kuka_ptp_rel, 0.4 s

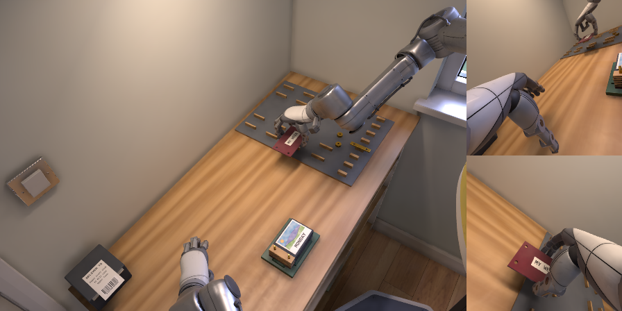R joints 11 67 -55 117 4 -61 91, 502 -393 96, 3 -1 -100, 95 -32 3, 66, tips 12 9 134, 26 91 135, 7 91 135, -11 44 63. L joints 29 37 -51 93 71 -31 -21, 610 85 67, 5 -33 -94, -53 79 -31, 104, tips 9 10 133, 25 -112 135, 6 -113 135, -11 -113 131. Torso joints 905. Base. Camera 342 416 956, 28 -60 -75, -94 -33 -9

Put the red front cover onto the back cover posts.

R: PTP_REL {A1 3.32, A2 -10.40, A3 -4.35, A4 4.90, A5 -4.28, A6 -14.94, A7 0.41}
R: GRIP(51.5)
R: SET_ring({ring_x 0.0, ring_y 1.0, ring_z -0.9})
L: PTP_REL {A1 -0.03, A2 -0.07, A3 -0.06, A4 -0.17, A5 0.10, A6 0.11, A7 -0.21}
SET_torso({t1 1.5})
